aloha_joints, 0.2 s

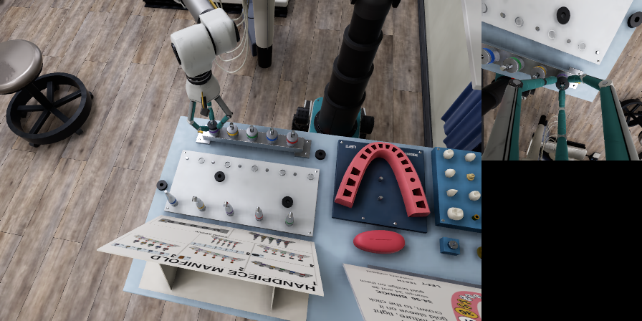R joints 10 62 -20 122 62 -97 137, 424 -401 68, 1 0 -100, -16 -99 0, 26, tips 0 -18 199, 18 10 199, -17 10 199. Torso joints 489. Base. Camera 905 -146 868, -42 -17 -89, -22 97 -8
[0.172, 1.089, -0.348, 2.135, 1.081, -1.694, 2.391, 0.15, 0.000, -0.018, 0.199, 0.018, 0.010, 0.199, -0.017, 0.010, 0.199, 0.489, 0.000, 0.000, 0.000]

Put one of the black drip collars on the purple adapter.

[0.173, 1.092, -0.343, 2.140, 1.087, -1.696, 2.394, 0.16, 0.000, -0.020, 0.199, 0.019, 0.011, 0.199, -0.017, 0.010, 0.199, 0.489, 0.000, 0.000, 0.000]
